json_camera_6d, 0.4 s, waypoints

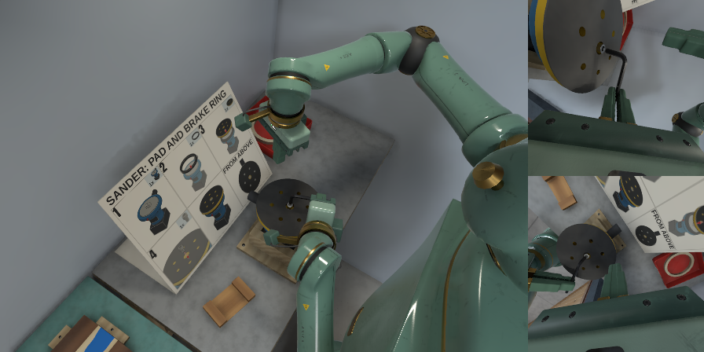R 32 -41 870, -6 59 81, -54 -70 47, 0. L 119 54 858, 17 -45 88, 11 -88 -47, 5. Base. Camera 1810, 6 -59 -81
{"right": {"position": [0.032, -0.041, 0.870], "rotation": [-0.838, 0.412, -0.357, -0.542, -0.698, 0.468], "gripper": 0.000}, "left": {"position": [0.119, 0.054, 0.858], "rotation": [-0.980, -0.172, 0.101, 0.106, -0.877, -0.468], "gripper": 0.005}, "base": [0.000, 0.000, 0.000]}

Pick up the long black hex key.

{"right": {"position": [0.031, -0.041, 0.871], "rotation": [-0.832, 0.419, -0.364, -0.552, -0.692, 0.464], "gripper": 0.000}, "left": {"position": [0.119, 0.055, 0.863], "rotation": [-0.980, -0.171, 0.099, 0.106, -0.878, -0.467], "gripper": 0.000}, "base": [0.000, 0.000, 0.000]}
